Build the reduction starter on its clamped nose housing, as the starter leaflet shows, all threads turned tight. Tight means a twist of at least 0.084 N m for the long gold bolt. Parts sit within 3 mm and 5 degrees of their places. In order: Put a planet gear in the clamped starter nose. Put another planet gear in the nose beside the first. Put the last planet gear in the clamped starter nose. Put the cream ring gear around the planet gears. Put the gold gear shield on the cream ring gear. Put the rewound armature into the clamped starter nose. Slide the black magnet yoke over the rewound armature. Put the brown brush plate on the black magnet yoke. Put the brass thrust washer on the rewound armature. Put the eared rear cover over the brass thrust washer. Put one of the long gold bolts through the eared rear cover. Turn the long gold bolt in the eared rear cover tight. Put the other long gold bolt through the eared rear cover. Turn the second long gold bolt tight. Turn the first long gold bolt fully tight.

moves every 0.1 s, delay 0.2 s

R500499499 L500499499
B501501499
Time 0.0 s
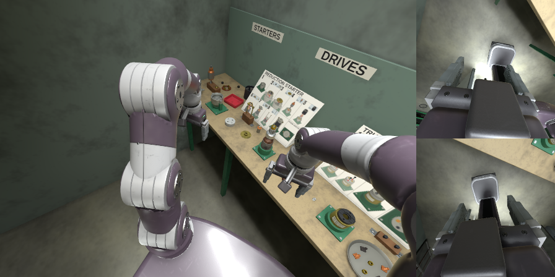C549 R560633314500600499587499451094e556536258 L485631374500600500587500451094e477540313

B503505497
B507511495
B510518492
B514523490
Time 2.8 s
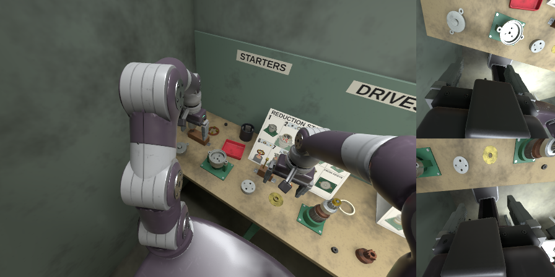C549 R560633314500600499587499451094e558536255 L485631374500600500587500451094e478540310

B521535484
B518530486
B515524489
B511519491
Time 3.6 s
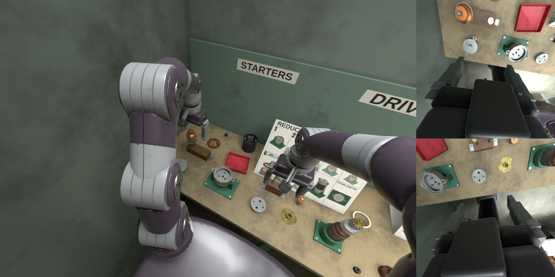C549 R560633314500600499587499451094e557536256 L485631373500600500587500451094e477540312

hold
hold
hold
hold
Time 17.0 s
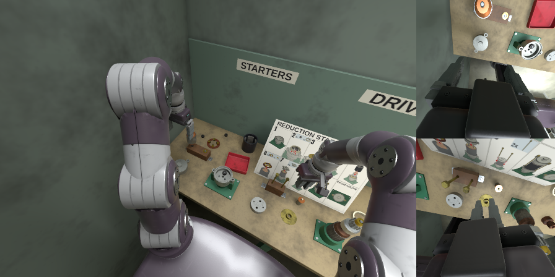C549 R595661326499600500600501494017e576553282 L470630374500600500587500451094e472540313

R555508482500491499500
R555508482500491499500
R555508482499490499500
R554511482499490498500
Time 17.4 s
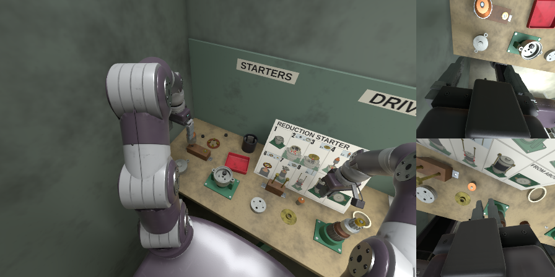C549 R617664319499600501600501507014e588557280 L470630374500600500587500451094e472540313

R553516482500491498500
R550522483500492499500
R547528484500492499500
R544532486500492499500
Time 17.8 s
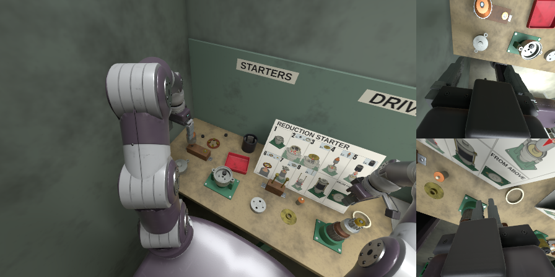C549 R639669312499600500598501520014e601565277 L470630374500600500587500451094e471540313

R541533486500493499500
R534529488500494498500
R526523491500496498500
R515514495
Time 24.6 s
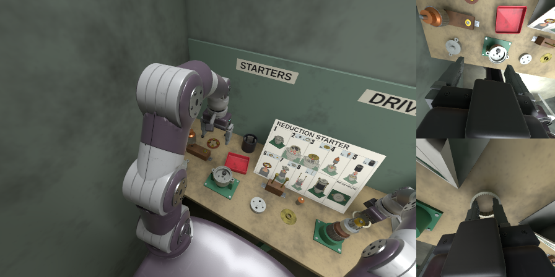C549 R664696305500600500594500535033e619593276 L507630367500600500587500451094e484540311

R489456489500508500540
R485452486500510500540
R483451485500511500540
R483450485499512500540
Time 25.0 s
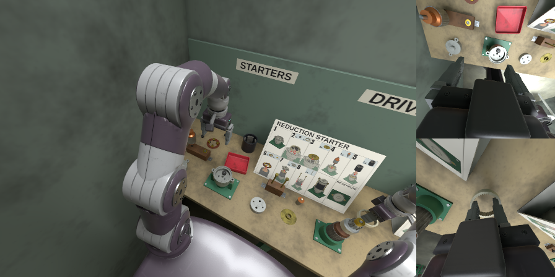C549 R661683303500600501596500529033e615581273 L507630367500600500587500451094e484540311

R484450485499512501540
R483451484500512501540
R483452483500512501540
R483455483499511501540
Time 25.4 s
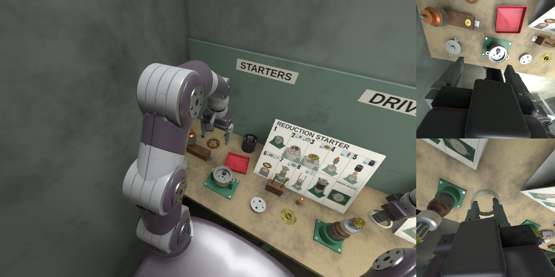C549 R655663297501600500599499513033e607563268 L508630367500600500587500451094e484540311

R485460486499510501540
R488469489500508501540
R492479493500506501540
R496490496500503500540
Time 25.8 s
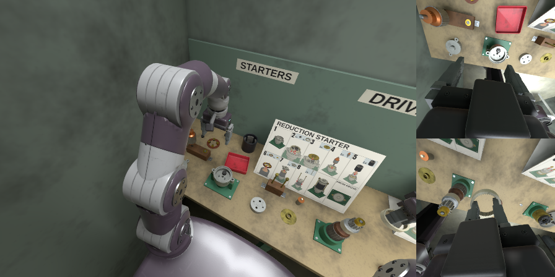C548 R649645291500600500600500497033e597551261 L508630368500600500587500451094e484540311

R499497498500501500540
R499499499500500500540
R499499500500500500540
R499499500500500500540
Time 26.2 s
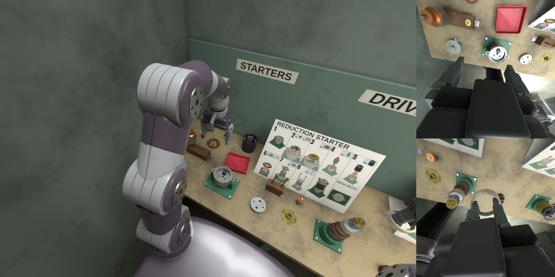C548 R647640289500600501600500492033e594548258 L508630368500600500587500451094e484540311

R499499499500500500540
R499499499500500500540
R499499499500500500540
R499499499500500500540
R499499499500500500540
R499499499500500500540
R499499500500500500540
R499499500500500500540
R499499499500500500540 B500502500
R499499499500500500540 B500503500
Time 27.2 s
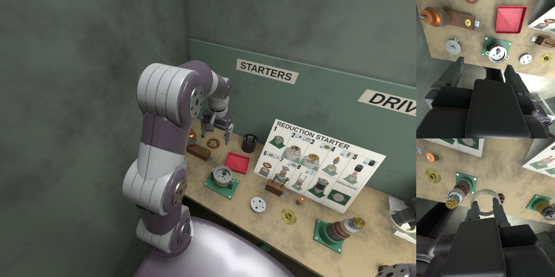C549 R647640289500600501600500492033e594548258 L508630368500600500587500451094e484540311

R498498499500500500540 B500504500
R498498500500500500540 B500505500
R499499500500500500540 B501506500
R499499500500500500540 B501507500
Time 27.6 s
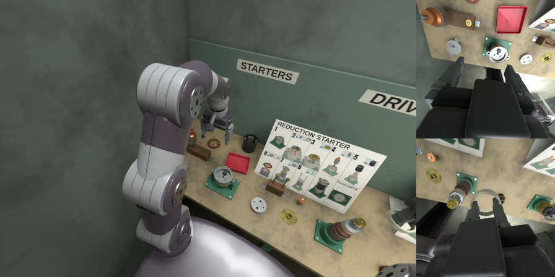C548 R647640289500600500600500492033e594548258 L508630368500600500587500451094e484540311

R499499500500500500540 B501508500
R499499499500500500540 B500509500
R498498499500500499540 B500509500
R498498499500500499540 B500510500
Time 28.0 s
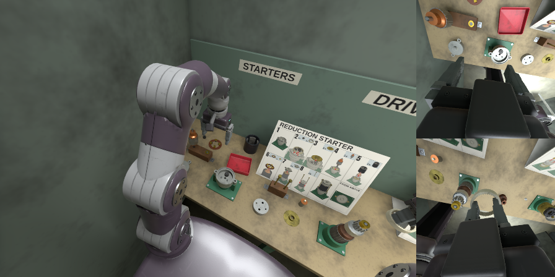C549 R647640289499600500600501492033e594548259 L508630368500600500587500451094e484540311

R498499499500500500540 B501511500
R499500500500500500540 L499500500 B501511500
R499499500500500500540 B501511500
R499499500500500500540 B501511500
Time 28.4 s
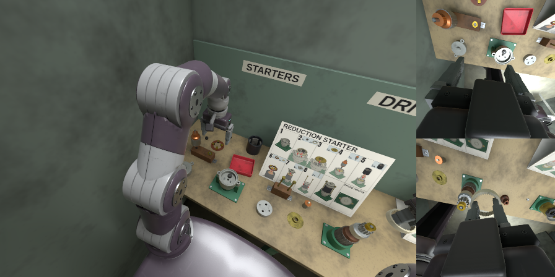C548 R647640289500600500600500492033e594548259 L508630368500600500587500451094e484540312

R499499499500500500540 B501511500
R499499499500500500540 B500511500
R499499499500500500540 B500511500
R499498499500500500540 B501510500
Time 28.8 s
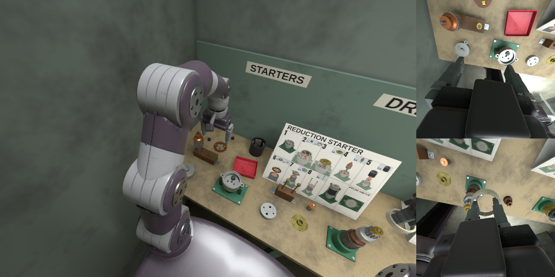C549 R647640289500600500600500492033e594548259 L508630368500600500587500451094e484540311

R499498499500500500540 B501510500
R500499500500500500540 B500509500
R499500499500500500540 B500509500
R499499499500500500540 B501508500
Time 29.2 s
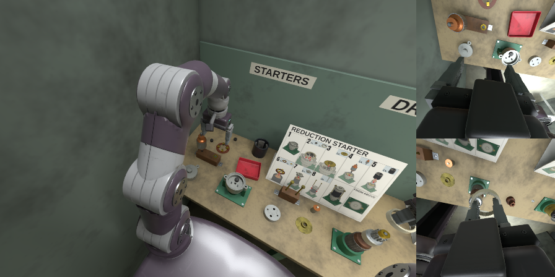C548 R647640289500600500600500492033e595548259 L508630368500600500587500451094e484540311

R499499499500500500540 B501507500
R499499500500500500540 B500505500
R499499499500500500540 B500504500
R500499498501500500540 B500504500
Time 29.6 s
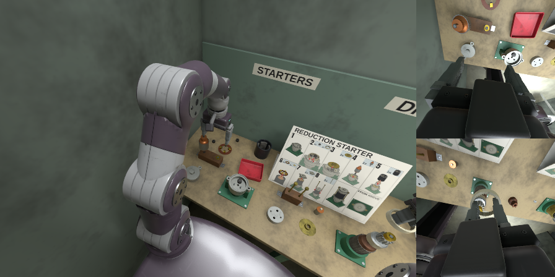C548 R647640289500600500600500492033e595548259 L508630368500600500587500451094e484540311

R500499498501500500540
R499499499500500500540
R499499500500500499540 B500501500
R500499500500500500540
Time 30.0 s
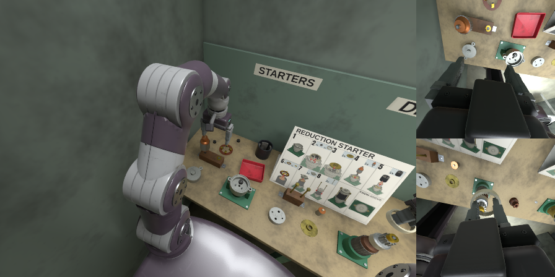C549 R647640289500600501600500492033e595548258 L508630368500600500587500451094e484540311

R499499499500500500540 B500502500
R498499499500500500540 B501503500
R498499499500500500540 B501505500
R498499500500500500540 B500506500
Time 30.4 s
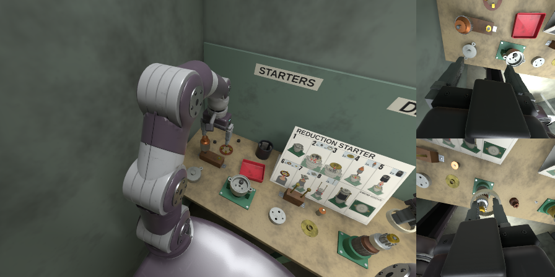C549 R647640289500600500600500492033e594548259 L508630368500600500587500451094e484540311

R499499500500500500540 B500507500
R498498499500500500540 B500508500
R499498499500500499540 B501509500
R499499500500500499540 B501509500
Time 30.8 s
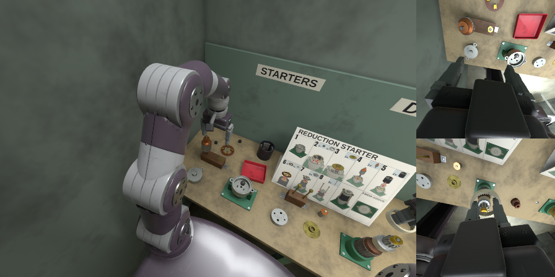C549 R647640289500600500600500492033e594548258 L508630368500600500587500451094e484540311

R499499500500500500540 B501509500
R499499500500500500540 B500510501
R499499499500500500540 B500511500
R498499499500499500540 B501511500
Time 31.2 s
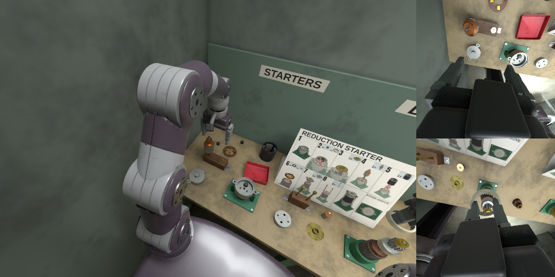C549 R647640289500600500600500492033e594548258 L508630368500600500587500451094e484540311

R498499499500500500540 B501511500
R499499500500500500540 B501511500
R500499500500500500540 B500511500
R499499499500500500540 B501511500
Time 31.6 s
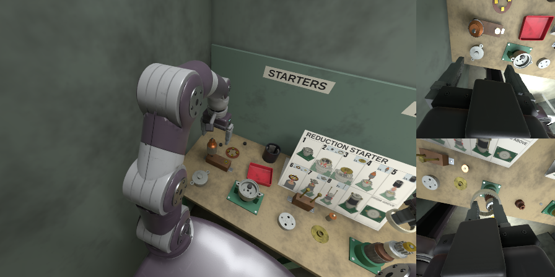C548 R647640289500600500600500492033e595548259 L508630368500600500587500451094e484540312

R499499498500500500540 B501511500
R499499499500500500540 B501510500
R499499500500500500540 B500509500
R499499499500500500540 B500508500
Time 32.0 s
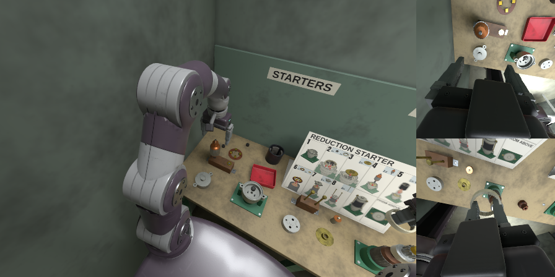C548 R647640289500600500600500492033e594548259 L508630368500600500587500451094e484540312

R499499499500500500540 B500508500
R499499499500500500540 B501507500
R499499499500500500540 B501506500
R500499500501500500540 B500504500
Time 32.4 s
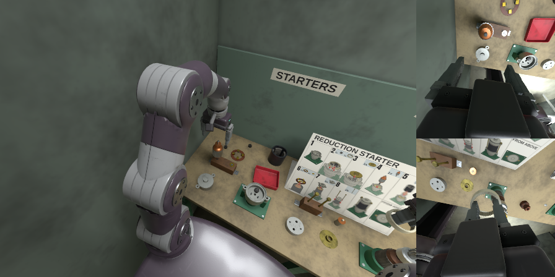C549 R647640289500600500600500492033e594548259 L508630368500600500587500451094e484540311

R500499499501500500540 B500503500
R499499498500500500540 B500502500
R499499498500500500540
R499499500500500500540 B500505500
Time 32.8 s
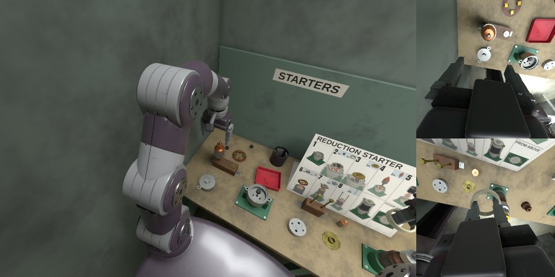C549 R647640289500600501600500492033e595548258 L508630368500600500587500451094e484540311

R500499500500500499540 B501514500
R498499500500500499540 B501519500
R495497502500500500540 B501514500
R496497501500500500540
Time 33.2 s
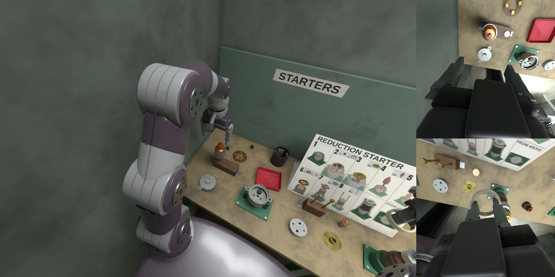C548 R646640289500600501600500492033e593548260 L507630368500600500587500451094e483540312

R503500497500500500540 B502500500
R505502495500500500540 B505499500
R503501497500500500540 B507499500
R498499501500500500540 B509500500
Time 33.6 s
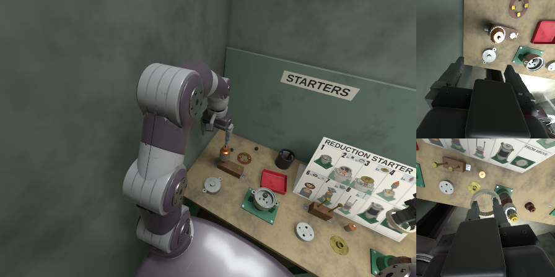C549 R647639289500600500600500492033e596548258 L508630367501600500587499451094e486540311

R496498502500500500540 B510500500
R497498501500500500540 B510500500
R499499499500500500540 B510500500
R500499497500500500540 B509500500
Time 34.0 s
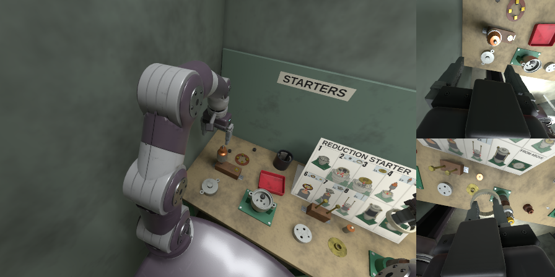C549 R647640289500600500600500492033e594548259 L508630368500600500587500451094e484540312

R500499498500500500540 B508500500
R499499500500500500540 B507500500
R498499500500500500540 B505500500
R498499500500500500540 B503500500
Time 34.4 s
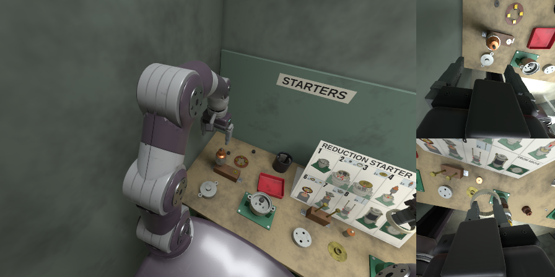C549 R647640289500600500600500492033e594548258 L507630368500600500587500451094e484540311

R499499499500500500540
R499498498501500500540
R499498499501500500540
R499499499500500500540
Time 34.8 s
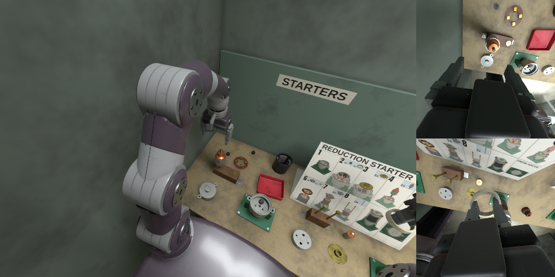C549 R647640289500600500600500492033e594548258 L507630367500600500587500451094e484540311

R499500500500500500540
R499499500500500500540
R499499499500500500540
R499499499500500499540
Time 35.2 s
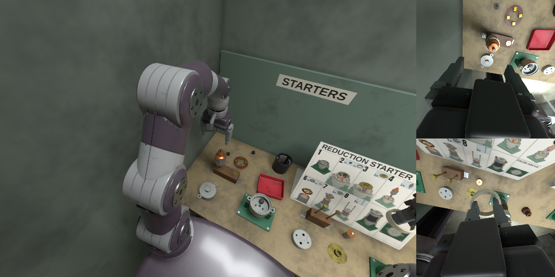C548 R647640289500600500600500492033e595548259 L508630368500600500587500451094e484540311

R499499499500500499540
R499498499500500500540
R499499500500500500540
R499500500500500500540
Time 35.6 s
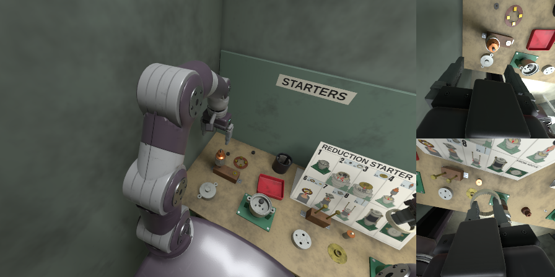C548 R647640289500600500600500492033e594548259 L508630368500600500587500451094e484540311

R499500499500500500540
R499499499500500500540
R499499499500500500540
R499499499500500500540
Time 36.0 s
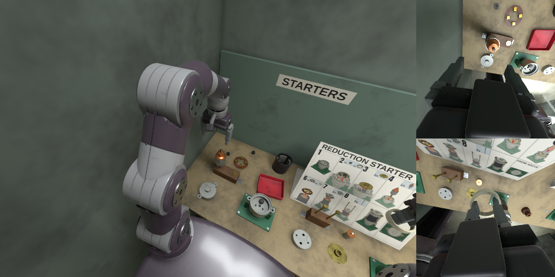C549 R647640289500600500600500492033e594548259 L508630368500600500587500451094e484540311

R499499499500500500540
R499499499500500500540
R499499500500500500540
R499499500500500499540
R499498499500500499540
R498498499500500500540
R499499499500500500540
R499499500500500500540
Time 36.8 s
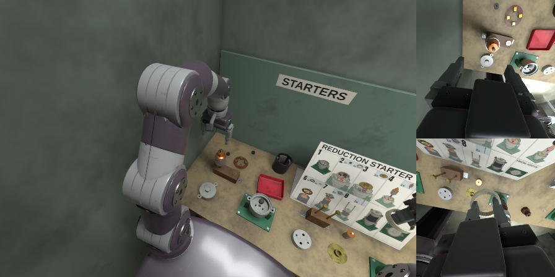C549 R647640289501600500600499492033e594548259 L508630368500600500587500451094e484540311

R499499499501500500540
R499499499501500500540
R499499499500500500540
R499499500500500500540
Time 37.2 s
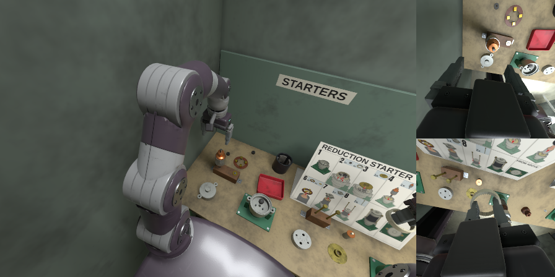C549 R647640289500600500600500492033e594548258 L508630368500600500587500451094e484540311

R499499500500500500540
R499499499500500500540 L499499499500500500491
R499499499500500500540 L501505503500498500500
R499499499500500500540 L505515508500494500483
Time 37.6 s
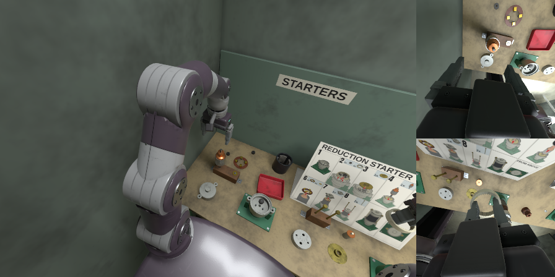C549 R647640289500600501600500492033e594548258 L508630368500600500587500451094e484540311

R499499500500500500540 L510527515500489500500
R499499500500500500540 L514536521500486500485
R499499500500500500540 L515542524501484500500
R499499499500500500540 L516544524501483500487
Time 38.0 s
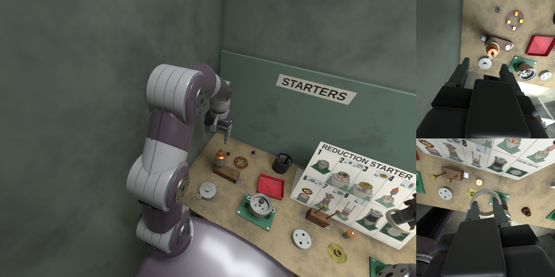C548 R647640289500600501600500492033e594548259 L510636371500600500591500459070e487543317

R499499498500500500540 L516545524501483499500
R499499498500500500540 L516546525501483499500
R499499499500500500540 L516546524501483499500
R499499500500500500540 L516546524501484500500
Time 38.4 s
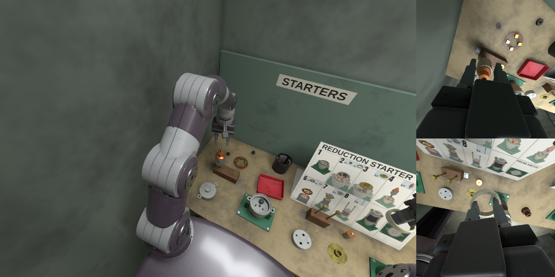C549 R647640289500600501600500492033e594548258 L517654381499600499598500481042e494556331

R499499500500500500540 L514543522501486500500
R499499499500500500540 L512540518501487499497
R499498499500500500540 L509534514502489499500
R498498499500500500540 L507528511502492499500
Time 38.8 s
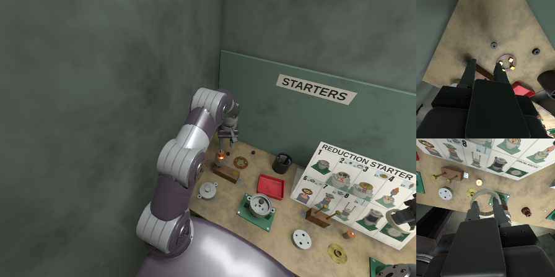C549 R647640289500600500600500492033e594548258 L523673391499600499600501504042e500573343

R498499499500500500540 L505520508501494500500
R499499499500500500540 L504513505501496500500
R499499499500500500540 L502507503501498499500
R499499499500500500540
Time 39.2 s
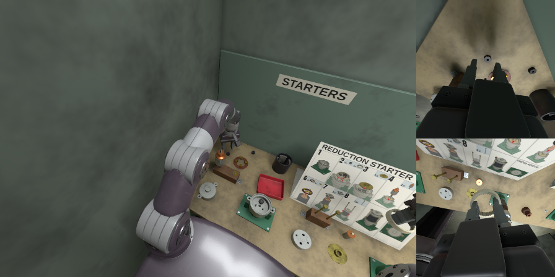C549 R647640289500600500600500492033e594548258 L527686396500600499599501516039e503585348

R499499499500500499540
R499499499500500499540 L499498500500500500500
R499499499500500500540
R499499500500500500540
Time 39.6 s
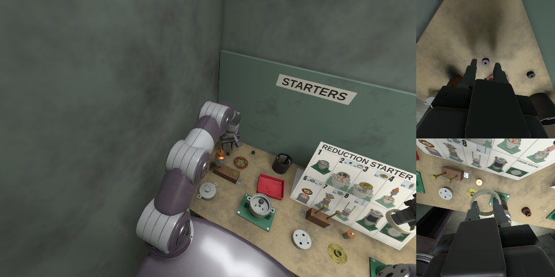C549 R647640289500600500600500492033e594548258 L527688397500600500598500518039e504587348

R499499500500500500540
R499499499500500500540
R499499499500500500540
R499499499500500500540
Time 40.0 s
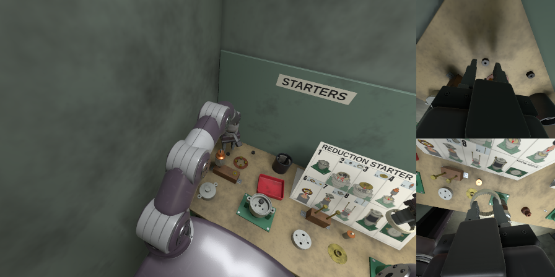C549 R647640289500600500600500492033e594548258 L527687397500600500598500518039e504587348

R499499499500500500540
R499499499500500500540
R499499500500500500540
R499499500500500500540
R499499499501500500540 L499501499
R499499499501500500540 L500510499
R499498499500500500540 L500519498
